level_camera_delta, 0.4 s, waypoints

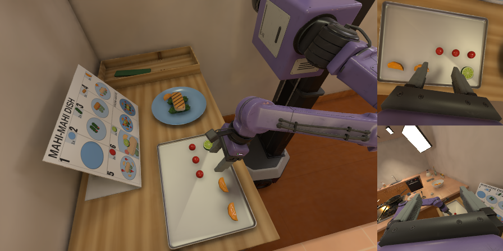R 75 39 633, -12 7 -99, -99 10 13, 94. L 57 503 277, -39 92 -5, -15 -1 99, 59. Camera 593, -5 77 64, 100 7 0

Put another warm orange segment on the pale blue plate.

R500500500 L528522447499488499500
